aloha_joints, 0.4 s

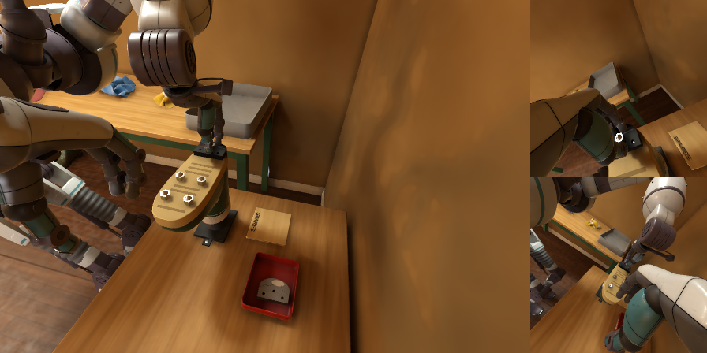R joints -4 92 59 119 131 -84 -44, 484 -374 394, -1 0 -100, 16 99 0, 72, tips 21 12 153, 30 105 155, 6 104 154. L joints 164 4 -120 110 124 -94 172, 544 -48 302, 0 1 -100, -3 -100 -1, 16, tips 22 -36 153, 34 -75 156, 9 -71 155. Torso joints 387. Camera 699 -571 632, -2 77 -64, 100 6 5
[2.869, 0.061, -2.099, 1.927, 2.157, -1.637, 3.004, 0.14, 0.022, -0.036, 0.153, 0.034, -0.075, 0.156, 0.009, -0.071, 0.155, -0.065, 1.611, 1.022, 2.079, 2.279, -1.466, -0.771, 0.61, 0.021, 0.012, 0.153, 0.030, 0.105, 0.155, 0.006, 0.104, 0.154, 0.387]

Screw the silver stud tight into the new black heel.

[2.867, 0.061, -2.099, 1.926, 2.156, -1.634, 3.004, 0.08, 0.022, -0.039, 0.152, 0.034, -0.068, 0.154, 0.009, -0.067, 0.154, -0.066, 1.611, 1.021, 2.078, 2.279, -1.466, -0.772, 0.61, 0.021, 0.011, 0.153, 0.030, 0.104, 0.155, 0.006, 0.104, 0.154, 0.387]
